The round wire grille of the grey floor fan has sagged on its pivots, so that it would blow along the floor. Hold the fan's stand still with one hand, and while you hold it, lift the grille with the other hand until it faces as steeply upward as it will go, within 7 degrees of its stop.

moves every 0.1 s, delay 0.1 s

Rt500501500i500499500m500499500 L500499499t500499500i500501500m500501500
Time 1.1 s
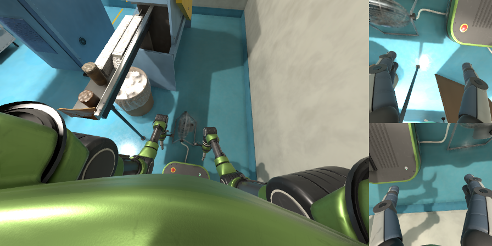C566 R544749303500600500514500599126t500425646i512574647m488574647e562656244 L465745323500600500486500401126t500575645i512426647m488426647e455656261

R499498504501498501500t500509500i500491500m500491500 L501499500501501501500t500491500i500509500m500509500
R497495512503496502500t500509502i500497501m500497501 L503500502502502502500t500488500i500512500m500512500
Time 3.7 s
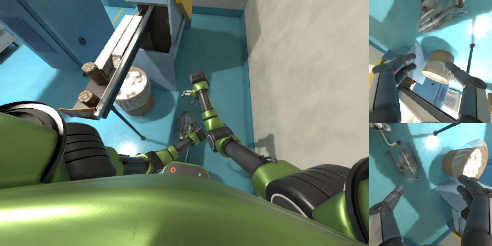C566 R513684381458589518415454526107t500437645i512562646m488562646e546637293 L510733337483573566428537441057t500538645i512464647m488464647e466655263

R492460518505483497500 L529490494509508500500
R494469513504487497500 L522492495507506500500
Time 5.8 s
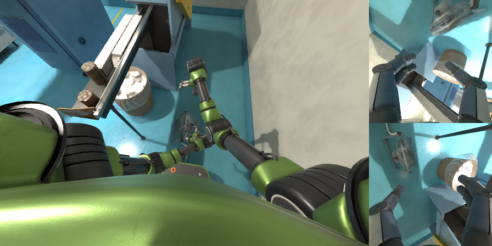C566 R510672386458589515410456508107t500437645i512562646m488562646e544632299 L519729336489566574424542451057t500538645i512464647m488464647e468655263

R500520499e500521501 L500520500e501521501
R500524499e500524500 L500524500e501524501
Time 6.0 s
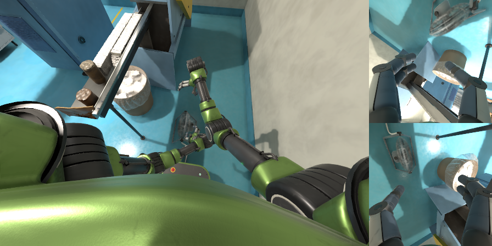C566 R510672386458589515410456508107t500437645i512562646m488562646e544632299 L519730336489566574424542451057t500538645i512464647m488464647e468654263

R500528499e500526500 L500528500e502526501
R500532499e500527500 L500532499e503526502
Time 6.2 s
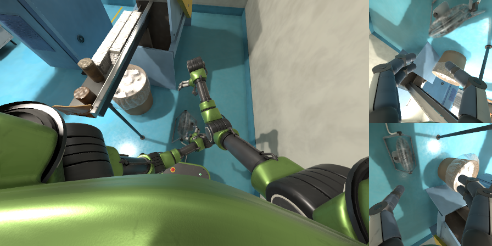C566 R510672386458589515410456508107t500437645i512562646m488562646e544632299 L519730336489566574424542451057t500538645i512464647m488464647e468655263

R500531499e500527500 L500531499e503526501
R500528499e500527500 L500528499e501526501
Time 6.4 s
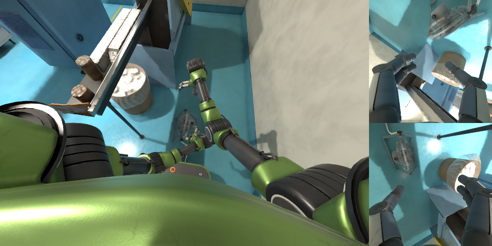C566 R510673386458589514410456508107t500437645i512562646m488562646e544631299 L518731336489566574424542451057t500538645i512464647m488464647e468654263

R500525499e500526501 L500525499e501527500
R500526499e500526500 L500527499e501527501
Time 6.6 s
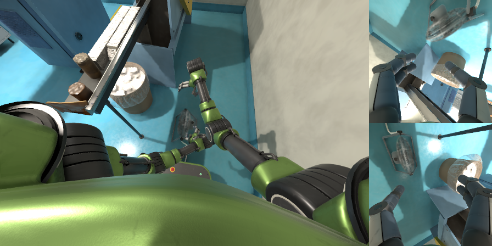C566 R510673386458589515410456508107t500437645i512562646m488562646e544633299 L518731336489566574424542451057t500538645i512464647m488464647e468655263

R500525499e500526501 L500526499e501527500
R500526500e500526501 L500526500e501527501
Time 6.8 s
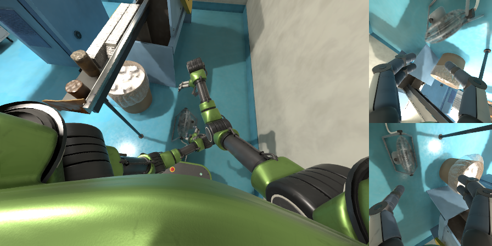C566 R510673386458589515410456508107t500437645i512562646m488562646e544632299 L518731336489566574424542451057t500538645i512464647m488464647e468654263

R500526500e500526501 L500526500e501527501
R500526499e500526501 L500526500e501527500
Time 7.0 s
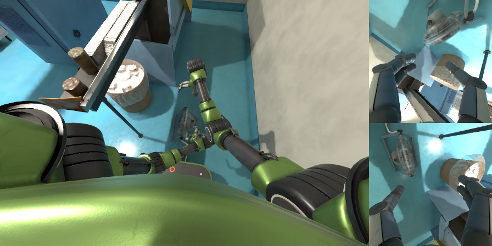C566 R510673386458589515410456508107t500437645i512562646m488562646e544631299 L519731336489566574424542451057t500538645i512464647m488464647e468654263

R500526499e500527500 L500526499e501527501
R500526499e500527500 L500526499e501527500
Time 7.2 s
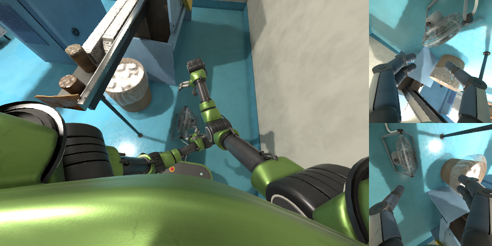C566 R510673386458589515410456508107t500437645i512562646m488562646e544633299 L519731336489566574424542451057t500538645i512464647m488464647e469655263

R500527499e500527500 L500527499e501527501
R500526499e500527500 L500527499e501527501
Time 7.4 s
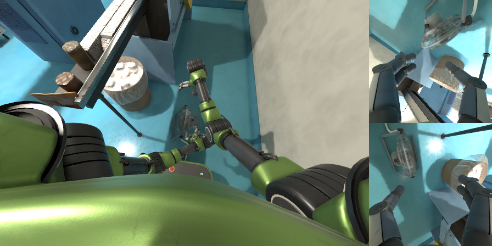C566 R510673386458589515410456508107t500437645i512562646m488562646e544631299 L519731336489566574424542451057t500538645i512464647m488464647e468654263

R500526499e500527501 L500526500e501527500
R500527499e500527500 L500527500e501527501
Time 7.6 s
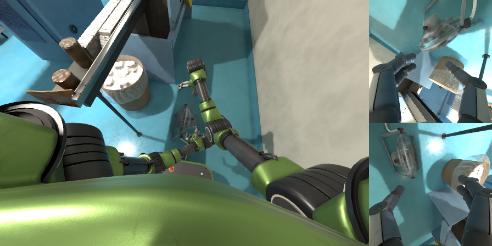C566 R510673386458589515410456508107t500437645i512562646m488562646e544631299 L519731336489566574424542451057t500538645i512464647m488464647e469654263

R500527499e500527501 L500526500e501527501
R500526499e500527501 L500526499e501527500
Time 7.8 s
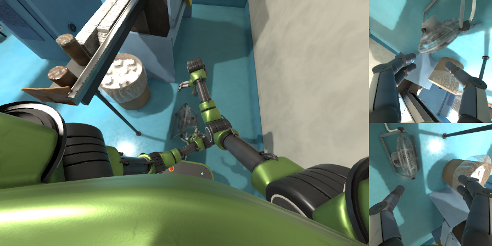C566 R510673386458589515410456508107t500437645i512562646m488562646e544633299 L519731336489566574424542451057t500538645i512464647m488464647e469655263

R500525499e500526501 L500525499e500527500
R500525500e500526501 L500525499e500527500
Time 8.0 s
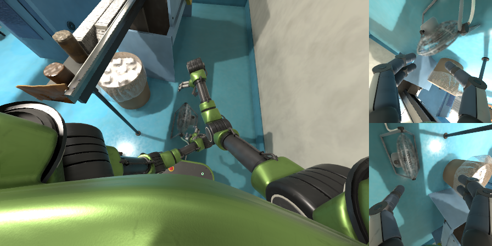C566 R510673386458589515410456508107t500437645i512562646m488562646e544633299 L519731336489566574424542451057t500538645i512464647m488464647e469655263

R500526500e500526501 L500527500e501527501
R500526500e500527501 L500527500e501527501
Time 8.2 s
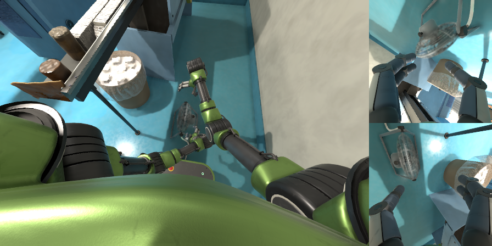C566 R510673386458589515410456508107t500437645i512562646m488562646e544631299 L519731336489566574424542451057t500538645i512464647m488464647e468654263

R500527499e500527500 L500528500e501527501
R500526499e500527500 L500526499e500527500
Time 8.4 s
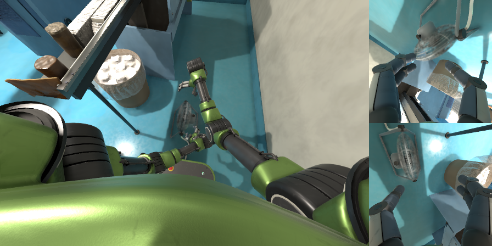C566 R510673386458589515410456508107t500437645i512562646m488562646e544631299 L519731336489566574424542451057t500538645i512464647m488464647e469654263

R500527499e500527500 L500527499e501527500
R500526499e500527500 L500525499e500527500
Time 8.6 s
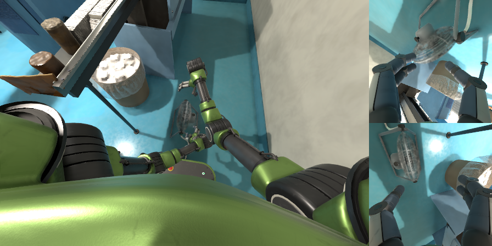C566 R510673386458589515410456508107t500437645i512562646m488562646e544631299 L519731336489566574424542451057t500538645i512464647m488464647e469654263

R500526499e500527500 L500526500e501527500
R500526499e500527500 L500526500e501527500
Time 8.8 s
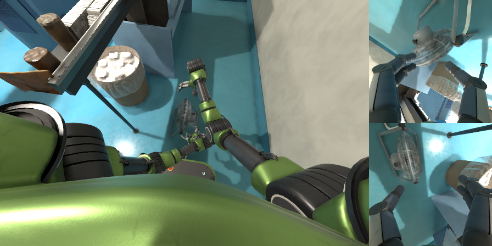C566 R510673386458589515410456508107t500437645i512562646m488562646e544633299 L519731336489566574424542451057t500538645i512464647m488464647e469655263

R500526499e500527500 L500526500e501527500
R500527500e500527500 L500527499e501527500
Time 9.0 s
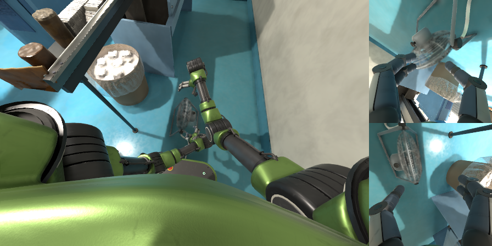C566 R510673386458589515410456508107t500437645i512562646m488562646e544633299 L519731336489566574424542451057t500538645i512464647m488464647e469655263

R500526500e500527501 L500526499e500527500
R500526500e500527501 L500527499e500527500
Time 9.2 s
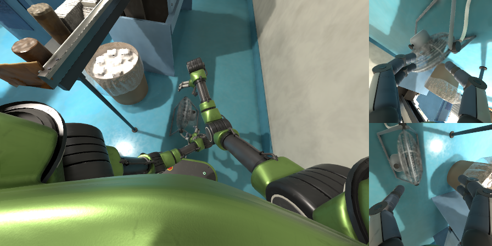C566 R510673386458589515410456508107t500437645i512562646m488562646e544631299 L519731336489566574424542451057t500538645i512464647m488464647e469654263

R500526499e500527500 L500527500e501527500
R500527499e500527500 L500527500e501527501
